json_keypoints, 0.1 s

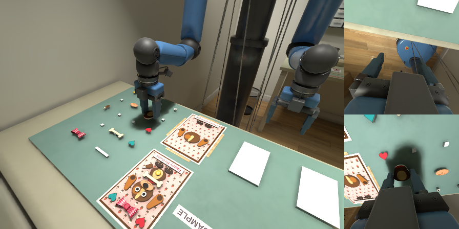R 440 -229 51, 0 -1 -100, -14 -99 1, 47. L 283 217 54, 0 0 -100, -15 -99 0, 94. Base. Camera 866 81 423, -72 -37 -59, -47 89 1
{"right": {"points": [440.2, -227.8, 170.6, 444.7, -195.9, 50.3, 435.1, -262.1, 51.0]}, "left": {"points": [282.6, 216.5, 173.9, 274.2, 160.3, 53.9, 291.5, 272.8, 54.0]}, "base": [0.0, 0.0, 0.000]}

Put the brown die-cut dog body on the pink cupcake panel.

{"right": {"points": [427.0, -168.9, 170.4, 431.1, -137.9, 50.3, 422.0, -200.4, 50.5]}, "left": {"points": [282.7, 216.5, 173.9, 274.3, 160.2, 53.9, 291.5, 272.8, 54.0]}}
